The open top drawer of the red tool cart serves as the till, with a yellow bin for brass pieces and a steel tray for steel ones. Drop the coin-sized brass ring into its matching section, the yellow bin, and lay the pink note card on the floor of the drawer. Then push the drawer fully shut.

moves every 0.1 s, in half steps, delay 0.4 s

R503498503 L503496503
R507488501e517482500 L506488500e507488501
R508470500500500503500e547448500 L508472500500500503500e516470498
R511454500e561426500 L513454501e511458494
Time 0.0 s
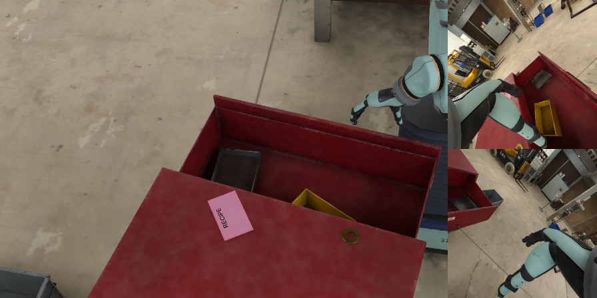C551 R563756591500600500403500524080t513490603i518589604m503590605e596739655 L560765477500600500597500476081t513510603i518411604m503410605e624776449

R511448500e555424497 L511448500e504450493
R503454503e542434496 L503454500e498450493
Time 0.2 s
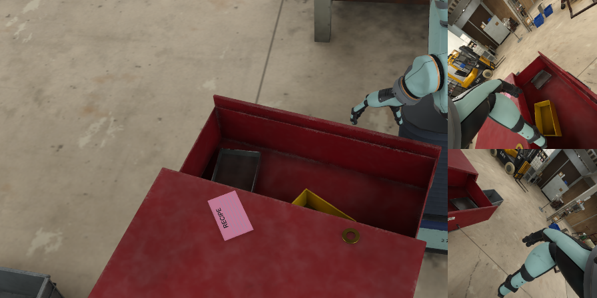C551 R563755591500600500403500524080t513490603i518589604m503590605e598737655 L560764477500600500597500476081t513510603i518411604m503410605e625775449

R493468504e528444497 L494464503e498456493
R490484504499500499500e516464498 L489482506499500499500e497470494
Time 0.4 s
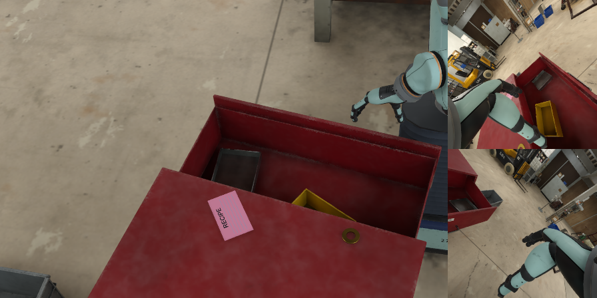C551 R564750591499600500403499524080t513490603i518589604m503590605e606729655 L561759477499600500597501476081t513510603i518411604m503410605e627771449

R493498504e507486498
hold
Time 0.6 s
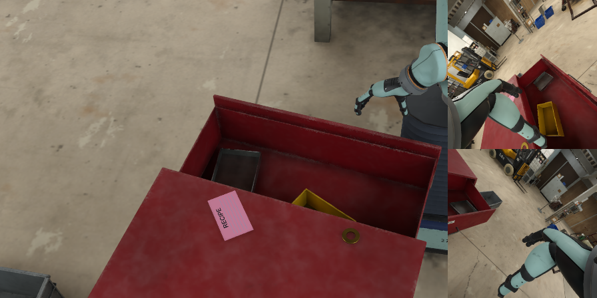C551 R565746591499600500403499524080t513490603i518589604m503590605e609725654 L562755477499600500597501476081t513510603i518411604m503410605e627768449

R503496503500500500500 L503496503500500500500
hold
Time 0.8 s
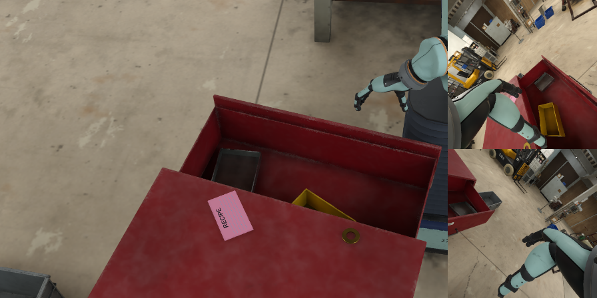C551 R564743591499600500403499524080t513490603i518589604m503590605e613718654 L561752477499600500597501476081t513510603i518411604m503410605e627762448

hold
L504496501
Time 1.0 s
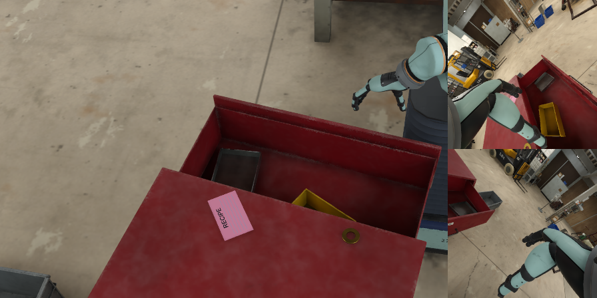C551 R563744591500600500403500524080t513490603i518589604m503590605e614716654 L560752477500600500597500476081t513510603i518411604m503410605e627761447

L500500500500502500500
L496504499499506499500
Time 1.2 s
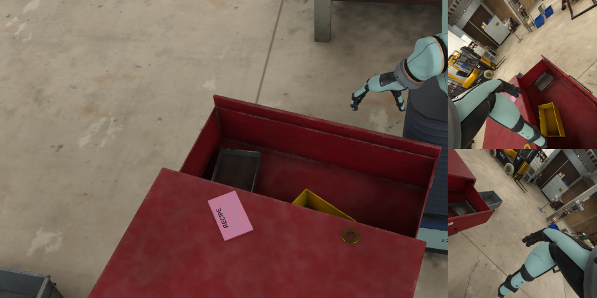C551 R563744591500600500403501524080t513490603i518589604m503590605e614716654 L560752477500600500597500476081t513510603i518411604m503410605e627761448

L491510497497508497500
R501496501 L487518496494512497500e484514496
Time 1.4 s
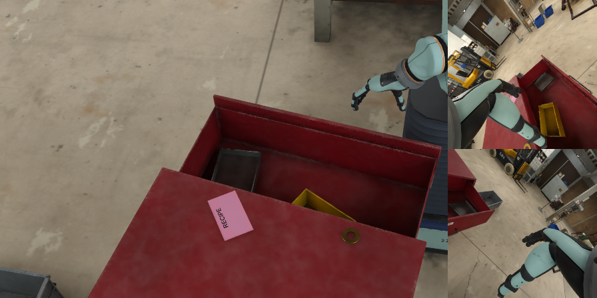C551 R564744591500600500403500524080t513490603i518589604m503590605e614716654 L560752477500600500597500476081t513510603i518411604m503410605e627761448

L484524496494516497500e477520495
L480530495493520496500e476520496
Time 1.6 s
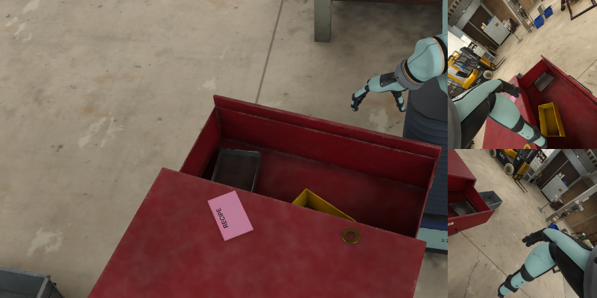C551 R564744591500600500403500524080t513490603i518589604m503590605e614716654 L559753477501600500597499474081t513510603i518411604m503410605e626761447

L474534495490524496500e472520498
L470538499487530496500e467520499
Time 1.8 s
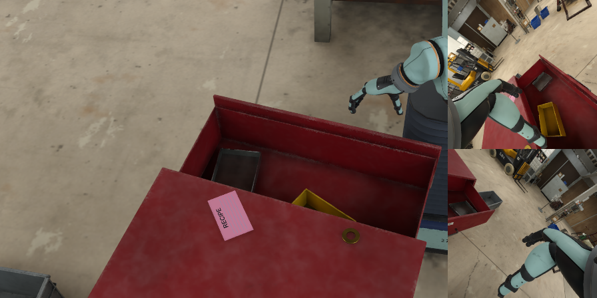C551 R564744591500600500403500524080t513490603i518589604m503590605e614716654 L558755476502600498596498471081t513510603i518411604m503410605e626762447

L468542502484534496500e463520501
L463546504484536496500e462518502
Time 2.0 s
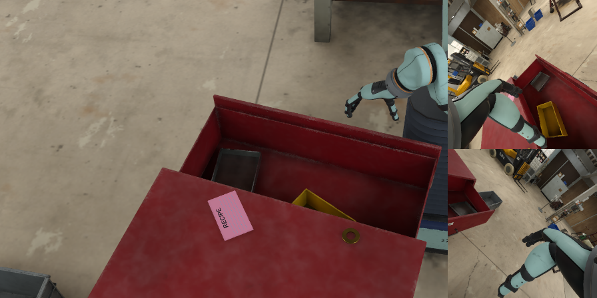C551 R563743591500600500403500524080t513490603i518589604m503590605e614716654 L555759475503600495593495463081t513510603i518411604m503410605e622765447

L462548505482538496500e460518504
L459546508479542496500e453510508
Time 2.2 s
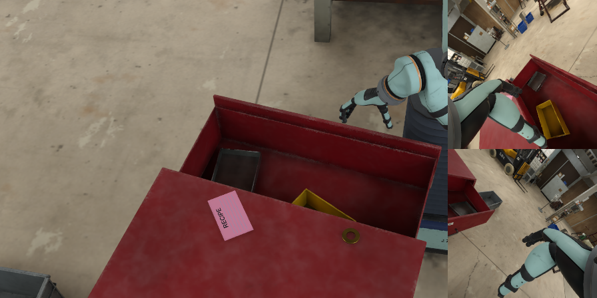C551 R563743591500600500403500524080t513490603i518589604m503590605e614716654 L552764475504599490588492453081t513510603i518411604m503410605e619767447

L458544509476546496500e454504511
L458544509474548498500e455502512
